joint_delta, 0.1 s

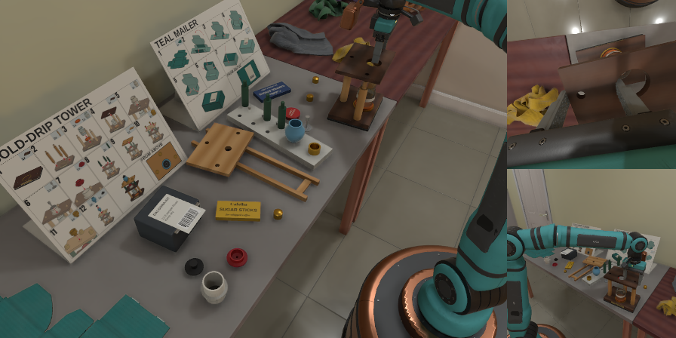R joints 38 5 96 0 80 -48, 569 -395 187, 0 1 -100, -17 99 1, 71. Camera 209 736 821, 42 -55 -72, -80 -60 0

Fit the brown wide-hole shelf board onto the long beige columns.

R500500501500500495490
